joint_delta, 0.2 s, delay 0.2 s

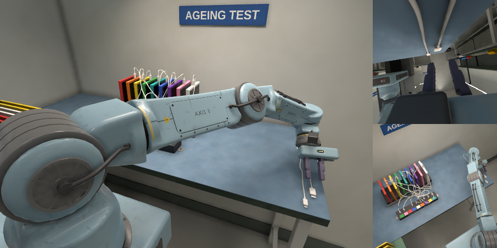R joints 24 90 -35 29 -43 124 -91, 523 -402 847, -75 -14 -64, 19 -98 0, 26. Torso joints 594. Camera -77 -248 1271, 82 34 -45, 38 -92 0

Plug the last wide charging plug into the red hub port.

R499538488499481493504500
